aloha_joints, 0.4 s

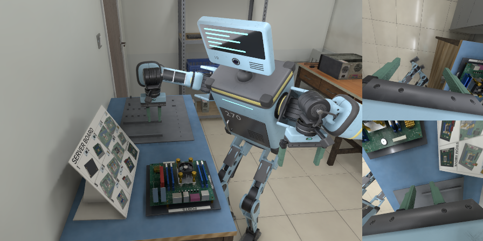R joints 138 49 -86 107 -75 103 9, 480 -246 196, 0 -1 -100, 77 -64 0, 36. L joints 150 76 -89 119 111 -112 92, 380 379 225, -1 0 -100, 71 -71 -1, 110. Torso joints 348. Base. Camera 1130 571 751, -62 -62 -48, -70 71 -1
[2.618, 1.326, -1.559, 2.083, 1.944, -1.948, 1.614, 1.00, 2.403, 0.864, -1.501, 1.862, -1.308, 1.797, 0.154, 0.33, 0.348, 0.000, 0.000, 0.000]

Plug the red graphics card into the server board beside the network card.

[2.618, 1.325, -1.559, 2.083, 1.944, -1.948, 1.614, 1.00, 2.399, 0.871, -1.500, 1.874, -1.304, 1.796, 0.160, 0.33, 0.348, 0.000, 0.000, 0.000]
